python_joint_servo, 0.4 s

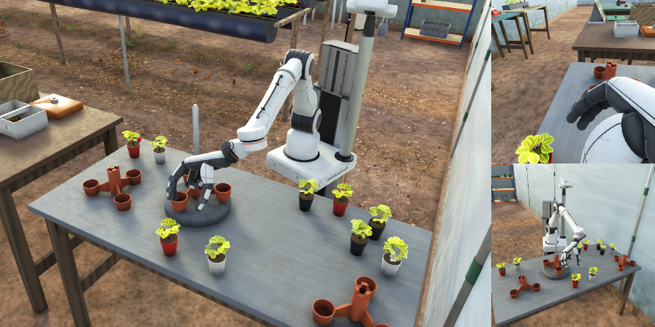R joints -20 26 86 -72 61 123, 808 112 166, 58 14 -81, 24 -97 0, 80, tips 21 15 177, 34 117 178, 9 117 178, -14 57 94, -30 55 84. Torso joints 335. Base. Camera 1424 971 967, -61 -59 -53, -72 70 4
arm.servo_j([-0.350, 0.458, 1.504, -1.260, 1.057, 2.148])
arm.gripper.move(0.080)
arm.move_thumb(0.021, 0.015, 0.177)
arm.move_index(0.034, 0.117, 0.178)
arm.move_middle(0.009, 0.117, 0.178)
arm.move_ring(-0.014, 0.057, 0.094)
arm.move_little(-0.030, 0.055, 0.084)
torso.move(0.335)
base.move(0.000, 0.000, 0.000)

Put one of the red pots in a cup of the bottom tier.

arm.servo_j([-0.331, 0.534, 1.423, -1.256, 1.031, 2.141])
arm.move_thumb(0.021, 0.016, 0.177)
arm.move_little(-0.030, 0.056, 0.084)
